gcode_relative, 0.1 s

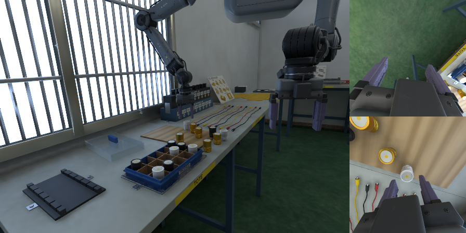R 24 -362 82, 0 0 -100, 17 -99 0, 54. L 463 33 170, 0 0 -100, 0 -100 0, 94. Base. Camera 1025 -135 332, -93 -27 -24, -27 96 -6

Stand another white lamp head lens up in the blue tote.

T1 G91 G1 X1.7 Y0.3 Z-6.1
